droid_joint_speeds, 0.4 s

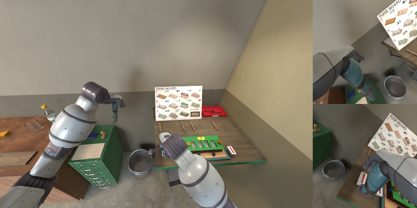R joints 24 19 -39 130 2 -97 36, 493 -13 60, -1 -1 -100, 99 14 -1, 63, tips 21 16 154, 33 100 155, 9 100 155. L joints 37 37 -12 119 33 -96 26, 649 299 210, 0 0 -100, -100 0 0, 119, tips 21 13 152, 30 -130 154, 6 -130 154. Torso joints 549. Base. Camera 140 7 683, 79 6 -61, 8 -100 0

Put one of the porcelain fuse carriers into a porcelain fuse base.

[-0.05, 0.02, 0.00, -0.06, -0.04, 0.10, 0.02, 0.47, 0.000, 0.000, 0.000, 0.000, 0.000, 0.000, 0.000, 0.000, 0.000, 0.00, 0.00, 0.00, 0.00, 0.00, 0.00, 0.00, 0.00, 0.000, 0.000, 0.000, 0.000, 0.000, 0.000, 0.000, 0.000, 0.000, 0.000, 0.000, 0.000, 0.000]
